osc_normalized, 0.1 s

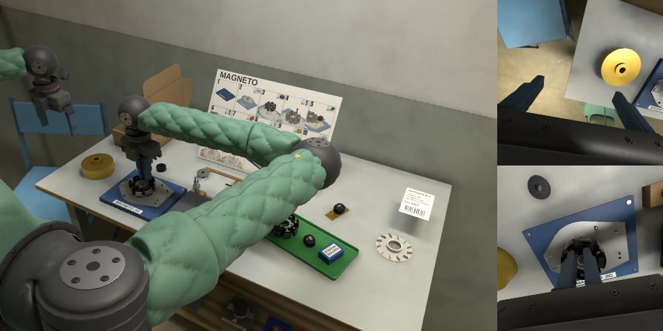R 613 135 66, 0 0 -100, -11 -99 0, 12. L 603 436 150, 0 0 -100, 0 -100 0, 110. Base. Camera -133 -546 818, 73 34 -59, 43 -90 2

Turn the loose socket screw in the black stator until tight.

[-0.001, 0.001, -0.013, 0.001, -0.004, 0.058, 0.78, 0.000, 0.000, 0.000, 0.000, 0.000, 0.000, -1.00, 0.000, 0.000, 0.000]
